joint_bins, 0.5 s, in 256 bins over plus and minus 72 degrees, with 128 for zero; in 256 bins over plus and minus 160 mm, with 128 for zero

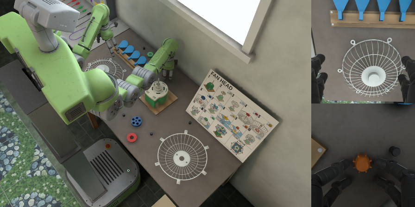R joints -21 50 3 33 147 105 124, 632 14 17, 0 0 -100, 72 70 0, 40, tips 19 -28 146, 18 28 147, -18 28 146, -18 -29 146. L joints 20 -33 93 57 73 -162 143, 421 323 167, 0 0 -100, 0 -100 0, 126, tips 18 74 147, 18 -74 147, -18 -74 147, -18 74 147. Torso joints 736. Base. Camera -127 -734 1350, 35 40 -84, 75 -66 0

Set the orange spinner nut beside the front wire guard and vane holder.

128 128 128 128 128 127 128 38 128 137 128 128 119 128 128 119 128 128 137 128 128 128 128 128 128 128 128 255 128 128 128 128 128 128 128 128 128 128 128 128 128 128 128 128
